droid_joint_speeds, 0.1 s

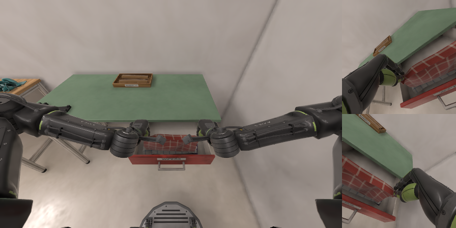R joints 99 44 -119 139 27 -81 109, 419 -137 964, 21 1 -98, 98 -1 21, 0, tips 15 36 125, 22 50 125, 4 49 126, -13 47 121, -28 49 110. L joints 96 40 -114 138 29 -85 108, 417 116 964, 21 0 -98, -98 0 -21, 0, tips 16 -40 125, 23 -52 126, 4 -48 125, -13 -47 122, -28 -49 109. Torso joints 449. Base. Head 0 45. Camera 104 0 1420, 71 0 -71, 0 -100 0

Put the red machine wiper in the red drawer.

[0.00, 0.00, 0.00, 0.00, 0.00, 0.00, 0.00, 1.00, 0.000, 0.000, 0.000, 0.000, 0.000, 0.000, 0.000, 0.000, 0.000, 0.000, 0.000, 0.000, 0.000, 0.000, 0.000, 0.00, 0.00, 0.00, 0.00, 0.00, 0.00, 0.00, 1.00, 0.000, 0.000, 0.000, 0.000, 0.000, 0.000, 0.000, 0.000, 0.000, 0.000, 0.000, 0.000, 0.000, 0.000, 0.000, 0.000, 0.000, 0.000, 0.00, 0.00, 0.00]
